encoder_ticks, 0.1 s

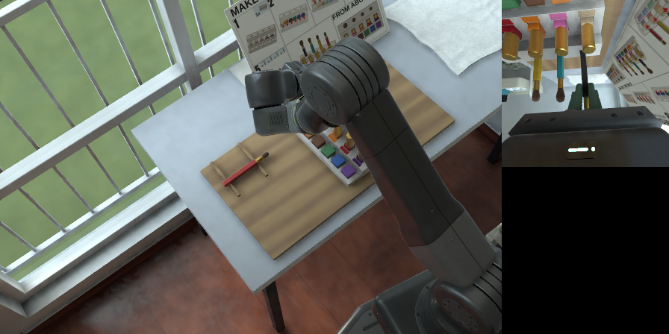R joints -18 56 84 -60 65 -45, 647 -30 152, 17 -77 -61, 98 22 0, 11. Torso joints 419. Base. Camera -56 379 1251, 46 -12 -88, -42 -90 -10
1845,2685,3005,1361,2789,1538,11,419,0,0,2048

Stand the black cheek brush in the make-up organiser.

1846,2691,3005,1358,2785,1545,0,419,0,0,2048
